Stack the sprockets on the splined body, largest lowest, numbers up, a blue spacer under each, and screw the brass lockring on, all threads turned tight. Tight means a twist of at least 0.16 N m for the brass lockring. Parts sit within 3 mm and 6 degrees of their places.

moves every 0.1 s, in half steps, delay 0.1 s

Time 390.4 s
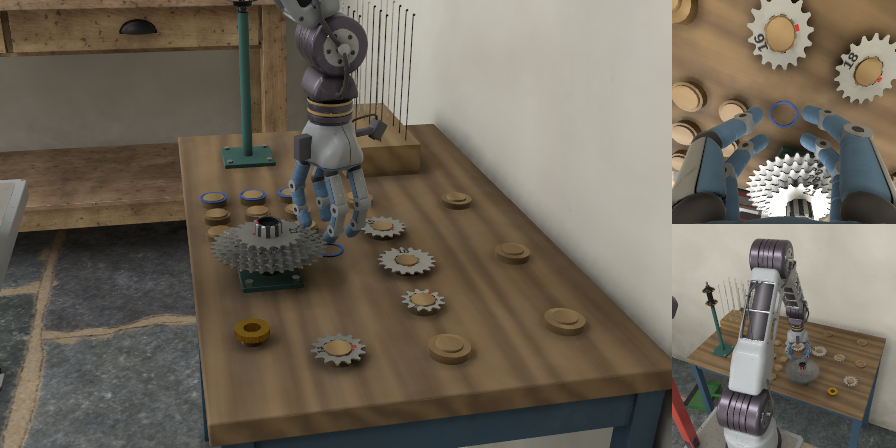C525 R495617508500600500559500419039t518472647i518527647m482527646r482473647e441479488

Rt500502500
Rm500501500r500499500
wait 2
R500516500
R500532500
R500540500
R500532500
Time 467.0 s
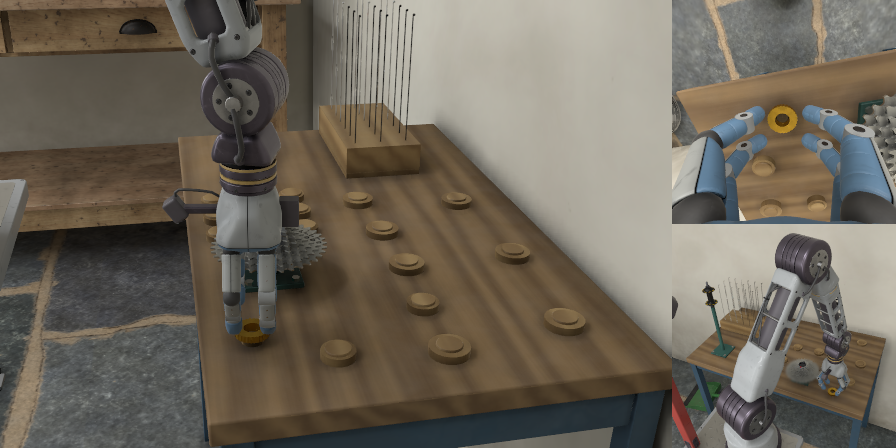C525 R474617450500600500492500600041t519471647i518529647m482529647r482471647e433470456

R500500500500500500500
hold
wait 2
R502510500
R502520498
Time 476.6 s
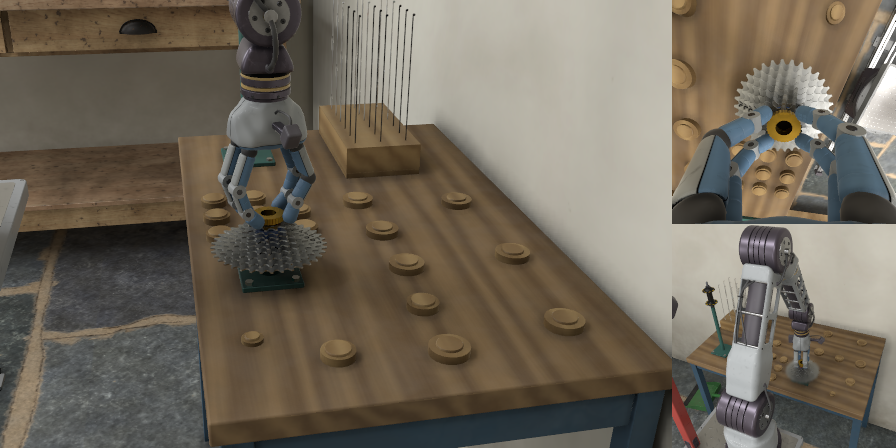C525 R476603489500600500411500454027t519478647i518522647m482522647r482478647e423464476

R500500500500404500500t499497499i500503500m500502500r500498500
R500500498500380500500i500499500
R500500498500374500500t500502500
R500500498500372500500
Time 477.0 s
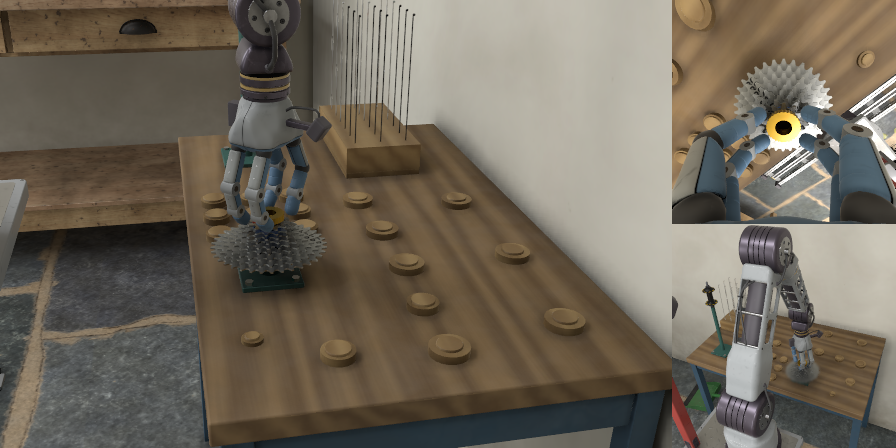C525 R476603488500600500469500405036t518474646i518526647m482526647r482475647e423464476

R500500500502372500500
R500500500502374500500
R502500498500374500500
R502500498500372500500
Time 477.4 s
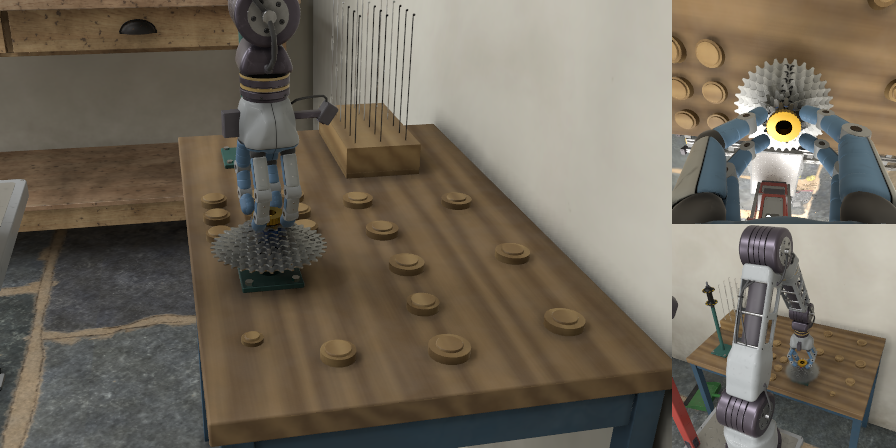C525 R476603488500600500554500416034t518475646i518525647m482526647r482475647e423464476

R502500500500372500500
R500500500500372500500
R500500500500374500500
R502500500500374500500
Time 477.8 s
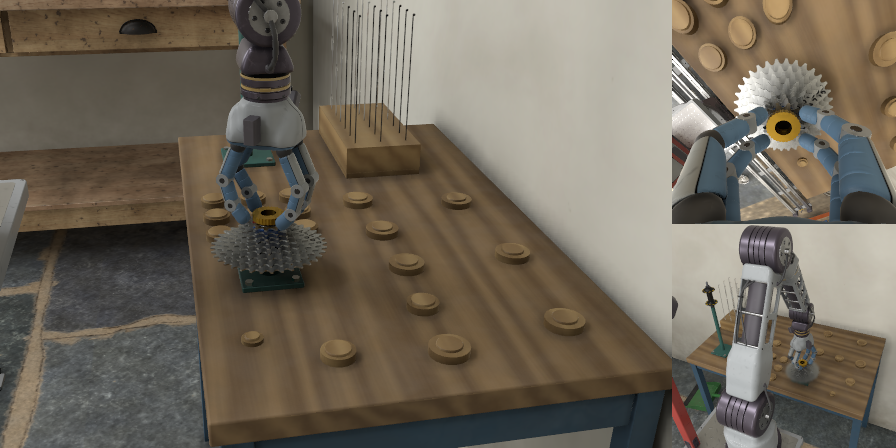C525 R476603488500600500599500490034t518475646i518525647m482526647r482475647e423464476

R502500500500372500500
R502500502500372500500
R500500502500374500500
R500500502500374500500
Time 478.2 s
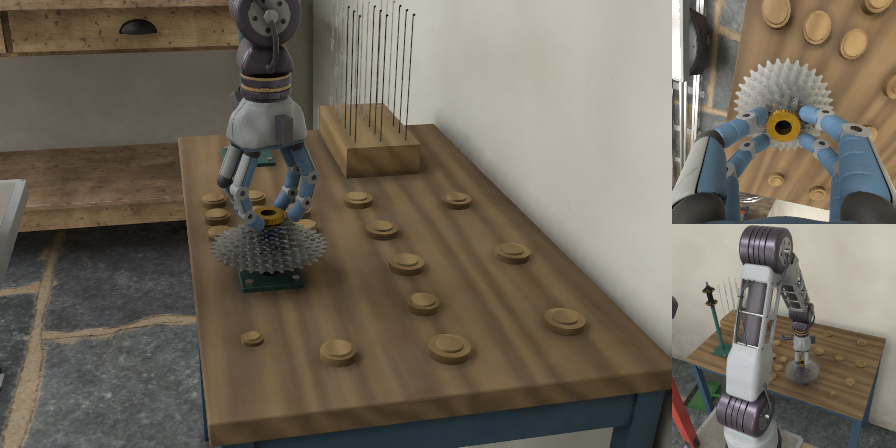C525 R477603489501600500570500571034t518475646i518525647m482526647r482475647e423464476

R500500500500372502500
R500502500500372502500
R500502500500372500500
R500500502500374500500
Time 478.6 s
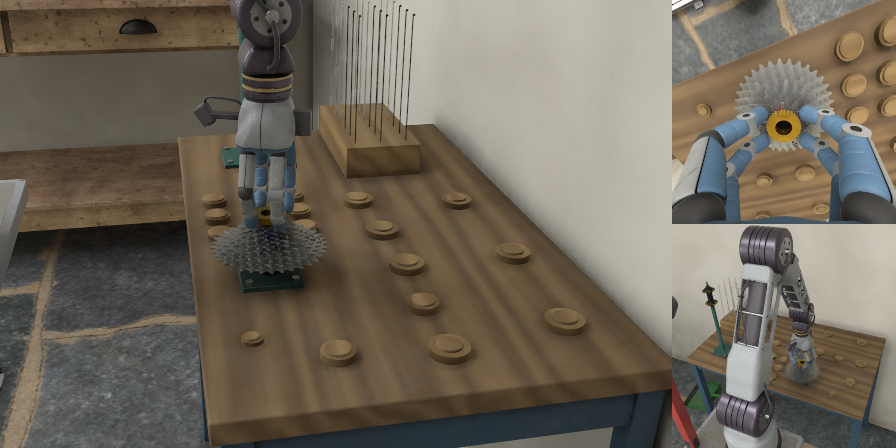C525 R476604489500600500488500599034t518475646i518525647m482526647r482475647e423464476

R500498502500374500500
R498500502500372500500
R498500500500372500500
R498500500500372500500
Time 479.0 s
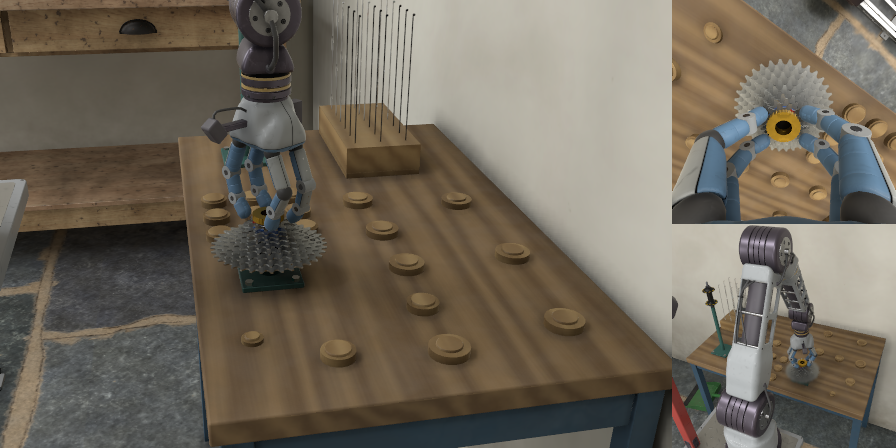C525 R476604489500600500415500553034t518475646i518525647m482526647r482475647e423464476

R500500500500382500500
R500500500500424500500
R500500500500468500500
hold
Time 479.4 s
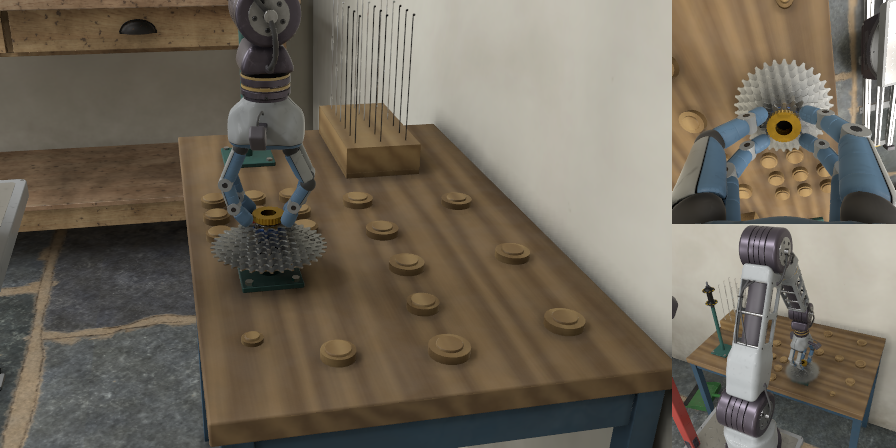C525 R476604489500600500400500499034t518475646i518525647m482526647r482475647e423464476

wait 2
Rt500503500i500497500m500496500r500504500
Rt500506500i500493500m500493500r500507500
Rt500509500i500490500m500490500r500510500
Rt500502500i500498500m500498500r500502500
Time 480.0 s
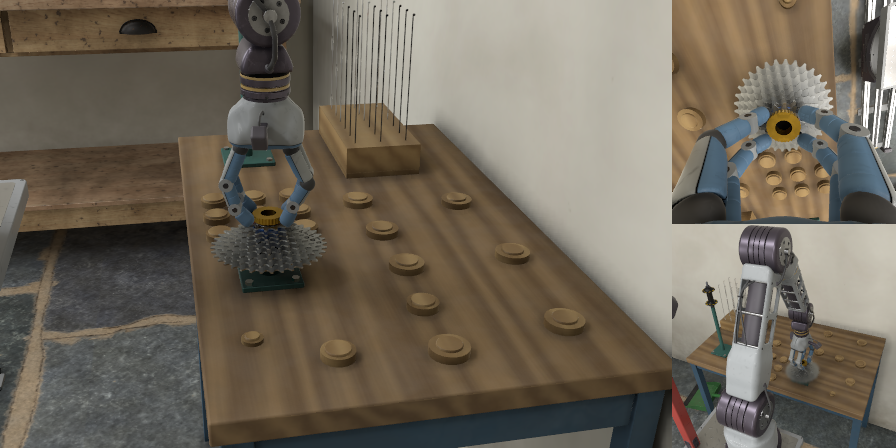C525 R476604489500600500400500499026t518479646i518521647m482521647r482479647e423464476

R500500500500502500500t500503499i500495498m500495498r500505498
R500502500500510500500t500506497i500490496m500492496r500509496
R500502500500552500500i500491496
R500500500500596500500m500494498r500507498
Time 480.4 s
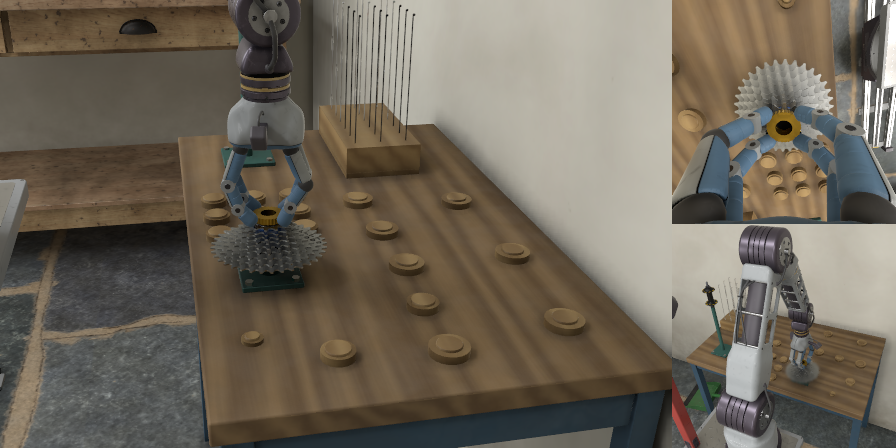C525 R476604489500600500400500502023t518480646i518519646m482518646r482482646e423464476

R500498500500622500500
R502498500500626500500t500506498m500494498r500507497
R502500500500628500500t500507498i500491497m500492498r500509497
R502500500500628500500t500508497i500489496m500491497r500511496
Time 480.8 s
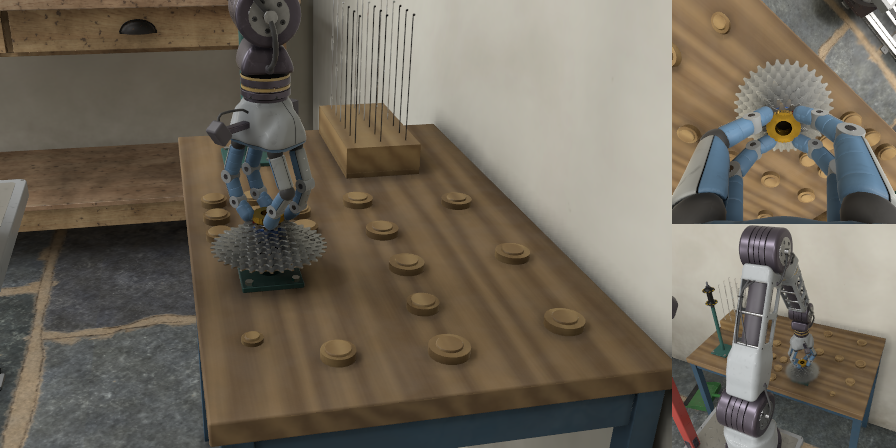C525 R476604489500600500437500577021t519481646i518518646m482517645r482483646e423464476

R500498498500628500500i500488496m500490497
R500498498500628500500
R500498498500628500500
R500498500500628500500
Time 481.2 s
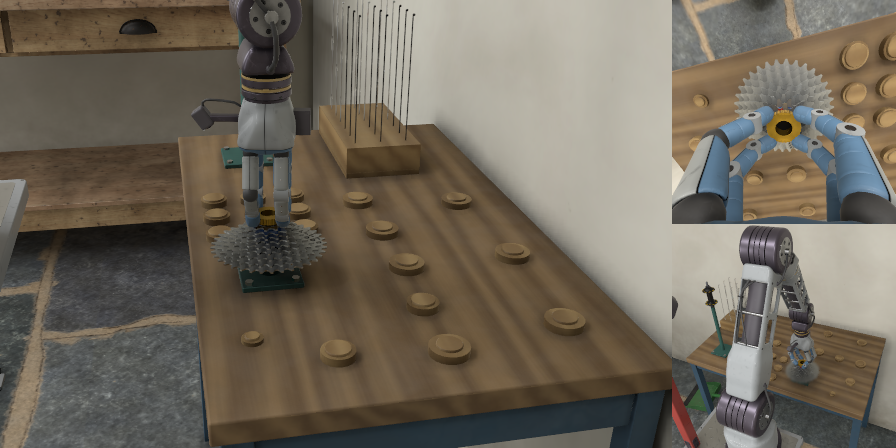C525 R476604489500600500510500599020t519482646i518518646m482517645r482483646e423464476

R500498500500628500500
R500498500500628500500
R500498498500626500500
R500498498500626500500
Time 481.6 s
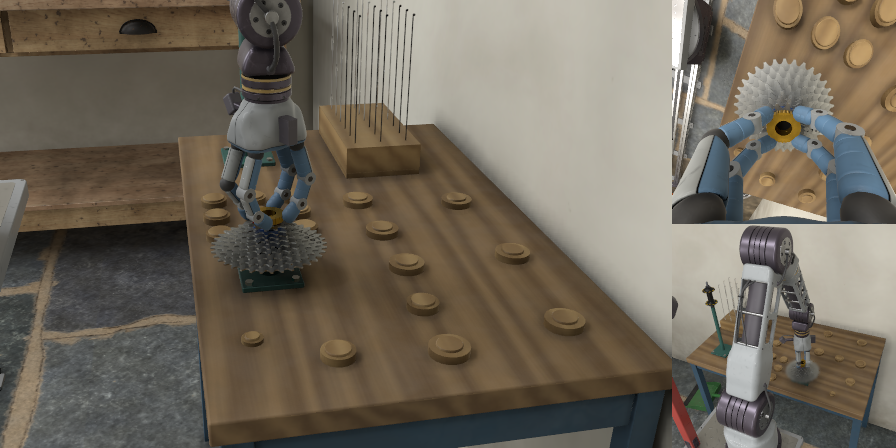C525 R476604488500600500590500545020t519481646i518518646m482516645r482483646e423464476

R498498500500628500500
R498498500500628500500
R498498500500628500500
R500498500500628500500
